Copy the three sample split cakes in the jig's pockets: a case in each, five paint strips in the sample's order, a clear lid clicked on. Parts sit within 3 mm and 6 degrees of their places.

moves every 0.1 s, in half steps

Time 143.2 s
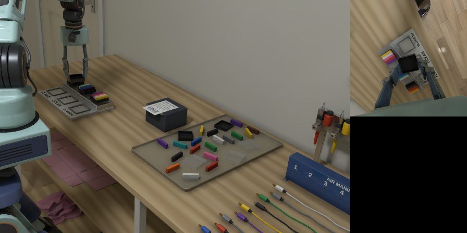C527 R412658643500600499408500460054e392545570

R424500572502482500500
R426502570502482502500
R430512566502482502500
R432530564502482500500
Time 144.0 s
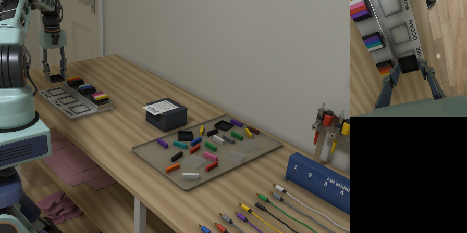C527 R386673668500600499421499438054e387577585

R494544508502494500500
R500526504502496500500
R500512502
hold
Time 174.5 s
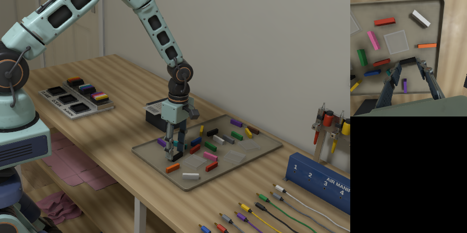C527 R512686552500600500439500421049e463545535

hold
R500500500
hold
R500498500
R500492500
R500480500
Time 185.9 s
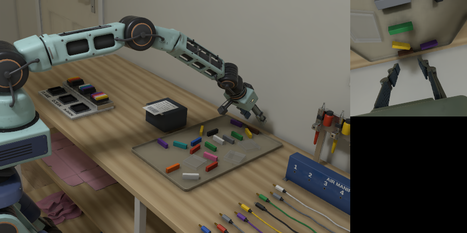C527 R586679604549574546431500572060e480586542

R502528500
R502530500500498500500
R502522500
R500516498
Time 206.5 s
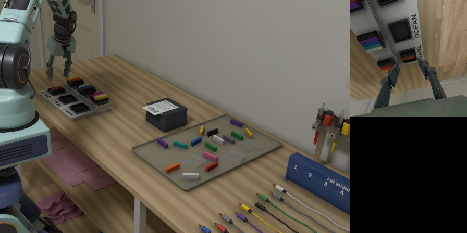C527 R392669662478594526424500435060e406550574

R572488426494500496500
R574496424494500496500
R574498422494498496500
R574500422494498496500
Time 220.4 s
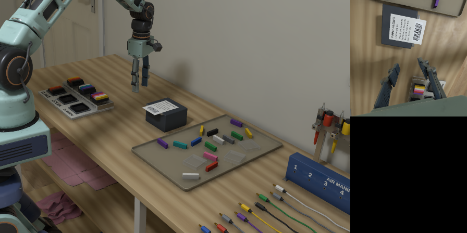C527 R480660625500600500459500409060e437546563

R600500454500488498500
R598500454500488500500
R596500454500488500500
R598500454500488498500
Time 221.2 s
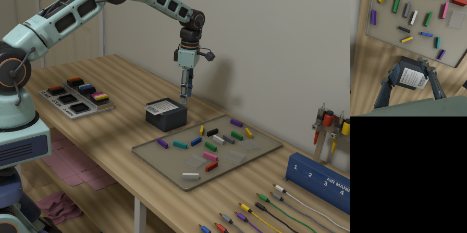C527 R523660604500600500476500403060e461556552

R578536464500490498500
R556566474500492498500e534560500
R532576486500492498500e524554506
R516566494500494498500e514542506
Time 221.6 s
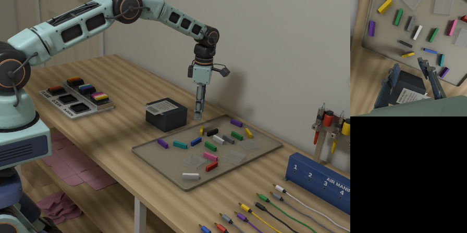C527 R534673599500600500483500402060e469569551

R506546498
R502530500500498498500
R500514500
hold
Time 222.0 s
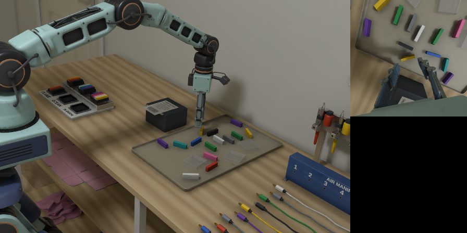C527 R534679599500600500484500401060e470573551

hold
hold
R502512500
R502526498
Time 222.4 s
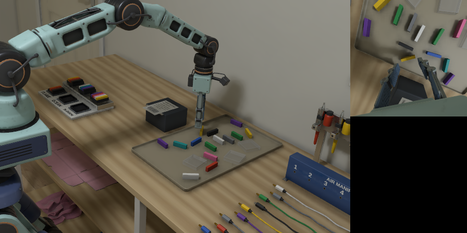C527 R535680599501600500484500401060e470574551

R502528498
R502522500
R500516500
R500510500
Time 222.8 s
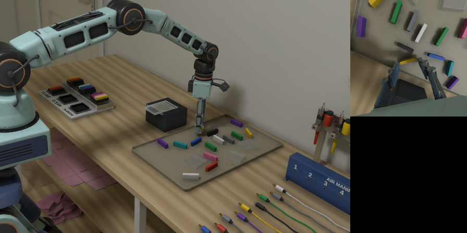C527 R535685599501600500484500401060e471577552

R500504500
hold
R500502500502500502486
hold
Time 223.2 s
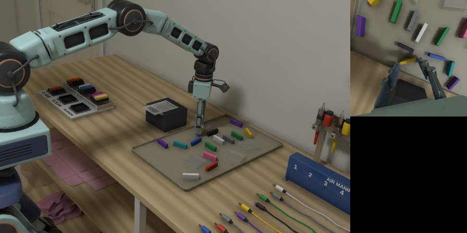C527 R535686599500600500484500401057e471578552

R500500500500500500500
hold
hold
hold
R500492498500500500495
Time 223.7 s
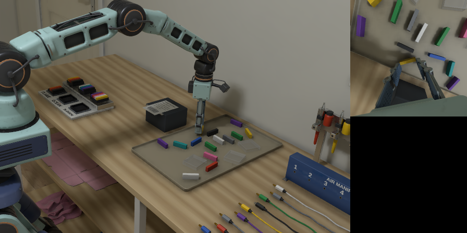C527 R535686599500600500484500401049e471578552

R500480500
R500464500
R498448500500502500500
R494430502500506500500
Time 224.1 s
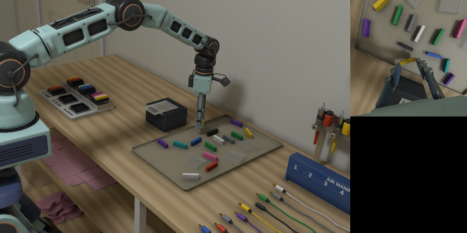C527 R535679599500600500483500401049e470573551

R488416506500508500500
R468420516498508502500
R446432526498508502500
R424460536498510500500
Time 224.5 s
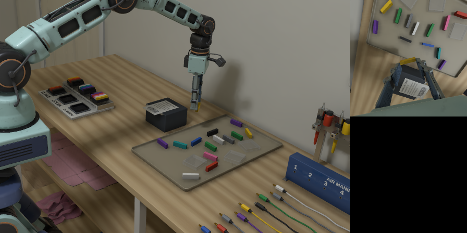C527 R528662602500600500477500403049e464560550

R410486542500510500500
R406500544500510502500e448466526
R404500546500510502500
R406500546500510500500
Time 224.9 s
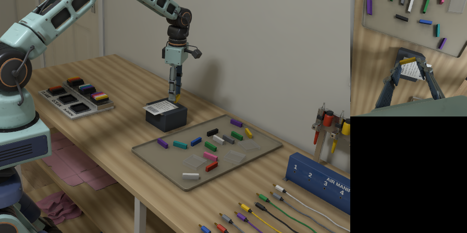C527 R508660612500600500469500405049e452551556

R406500546500512500500
R406500544500512502500
R404500546500512502500
R404500546500512502500
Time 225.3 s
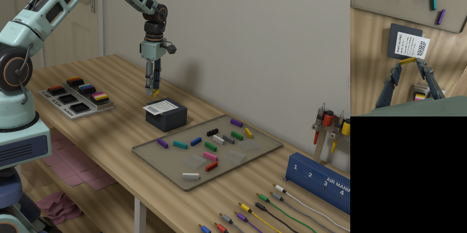C527 R487660622500600500461500408049e442547560

R404500546500512502500
R406500544500512500500
R406500544500512500500
R406500544500512500500e446502524
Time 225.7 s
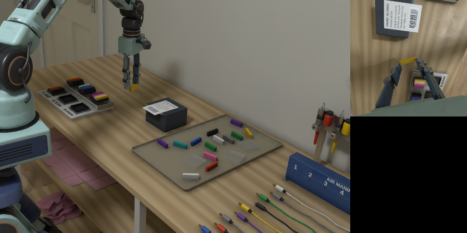C527 R466660632501600500452500412049e431546565

R406500546500512502500e444504524
R404498546500512502500e448508522
R406500544500512500500
R406502544502512500500
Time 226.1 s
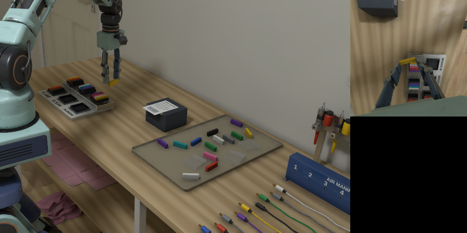C527 R446660642500600500444500417049e419548570

R406500546502512500500
R406500544500510502500
R404500544500510502500
R404500546500512500500
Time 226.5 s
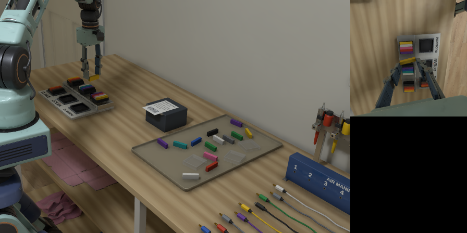C527 R425660653500600500437500422049e409552575

R404500546500512500500
R406502544502510500500
R406502544502510502500
R406502544502510502500
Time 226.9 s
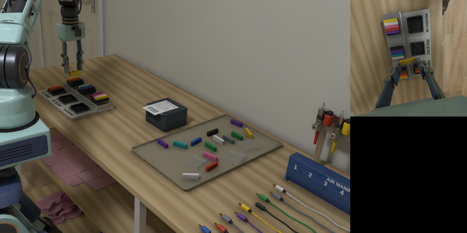C527 R404660663500600500431500428049e399561580

R406512544500510502500
R414534540500510500500
R428554536502508500500
R450562526502506502500
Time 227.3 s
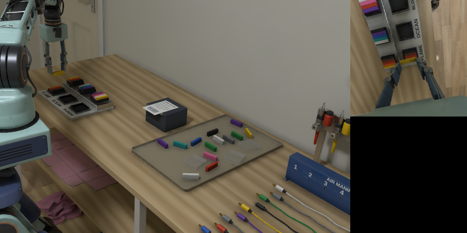C527 R386666672501600500426500433049e391580586

R472560514502506502500
R488546506
R494528504
R498512502
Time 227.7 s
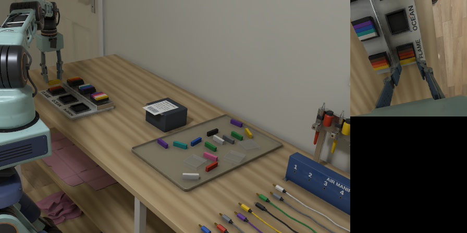C527 R382677674500600500424500435049e390592587

hold
hold
hold
hold
R500502500500502500500
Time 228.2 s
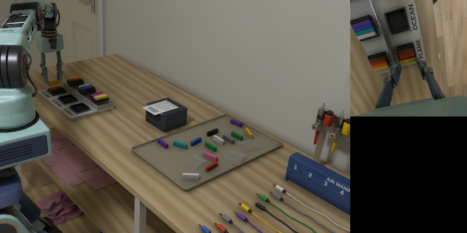C527 R382677674500600500424500435049e390591587

R502506500
R502512500
R500514500
R500514500
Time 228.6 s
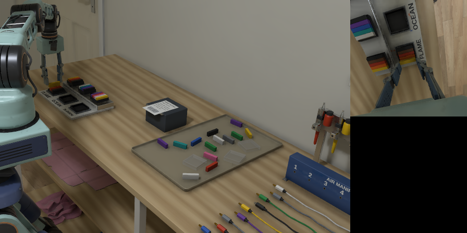C527 R382679674500600500423500436049e390593588

R500514500
R500514500
R500512500
R500508500
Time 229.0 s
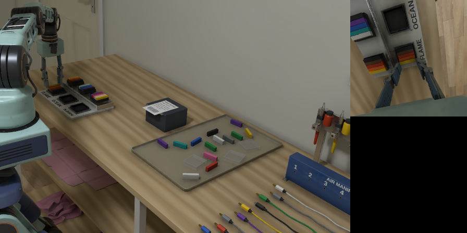C527 R382682674500600500423500436049e390595588

R500506500
R500504502
hold
hold
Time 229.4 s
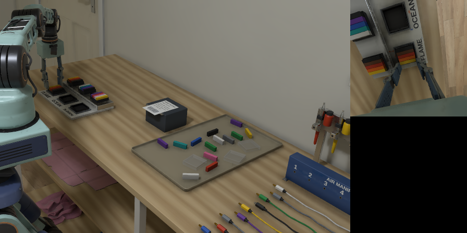C527 R382683674500600500423500436049e390597588

hold
R500500500498502500510
R500500500498502500508
R500502498500500500500
